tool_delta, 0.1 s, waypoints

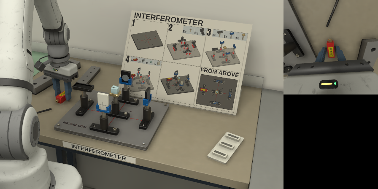R -264 651 1119, 0 100 0, -88 0 47, 35. Base. Camera 670, 1 50 87, 100 -1 0

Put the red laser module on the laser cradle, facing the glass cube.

R500500499500500499480 B500500500
